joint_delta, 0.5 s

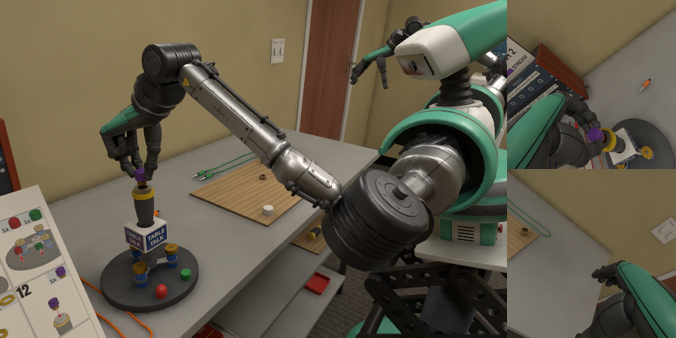R joints 62 118 -15 121 113 -74 21, 395 -376 300, 0 0 -100, 100 0 0, 96, tips 15 -12 123, 21 106 124, 4 106 125, -13 107 122, -28 104 102. L joints 74 91 -32 89 90 -81 1, 493 542 241, 0 -1 -100, -100 -5 0, 15, tips 15 -32 124, 24 -62 125, 6 -62 125, -10 -43 56, -22 -42 51. Torso joints 157. Base. Camera 21 890 496, 51 -76 -40, -82 -57 4

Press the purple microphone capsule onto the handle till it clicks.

R497499503500499500501500 L482525479513522539500486t501486496i498506498m500507497r500501500l501500501 B500500500
